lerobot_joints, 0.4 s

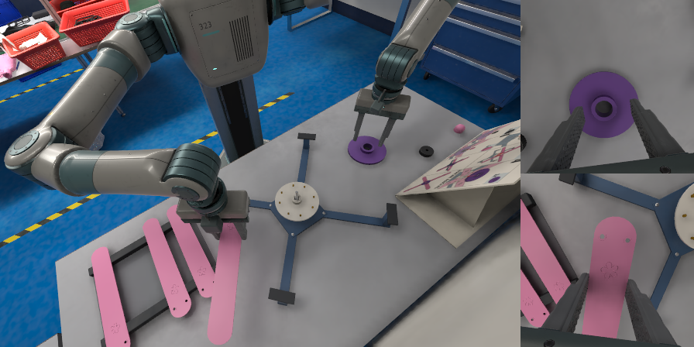R joints 87 38 -81 95 -92 97 -97, 640 -210 138, -1 0 -100, 43 90 0, 52. L joints 110 53 -124 122 -89 69 18, 505 297 68, 0 0 -100, -73 -68 0, 66. Torso joints 657. Base. Camera 887 -167 680, -56 13 -82, 39 91 -12
{"right_j1.pos": 87.1, "right_j2.pos": 37.5, "right_j3.pos": -81.4, "right_j4.pos": 95.2, "right_j5.pos": -91.7, "right_j6.pos": 97.1, "right_j7.pos": -97.1, "right_grip.pos": 40, "left_j1.pos": 110.1, "left_j2.pos": 53.2, "left_j3.pos": -124.1, "left_j4.pos": 121.8, "left_j5.pos": -88.9, "left_j6.pos": 68.7, "left_j7.pos": 17.8, "left_grip.pos": 52, "t1.pos": 656.9, "forward.pos": 0.0, "left.pos": 0.0, "turn_left.pos": 0.0}

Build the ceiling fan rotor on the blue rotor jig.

{"right_j1.pos": 87.6, "right_j2.pos": 21.6, "right_j3.pos": -83.7, "right_j4.pos": 81.7, "right_j5.pos": -93.2, "right_j6.pos": 94.8, "right_j7.pos": -85.0, "right_grip.pos": 33, "left_j1.pos": 108.5, "left_j2.pos": 54.7, "left_j3.pos": -124.9, "left_j4.pos": 121.9, "left_j5.pos": -91.3, "left_j6.pos": 68.2, "left_j7.pos": 56.3, "left_grip.pos": 52, "t1.pos": 658.8, "forward.pos": 0.0, "left.pos": 0.0, "turn_left.pos": 0.0}
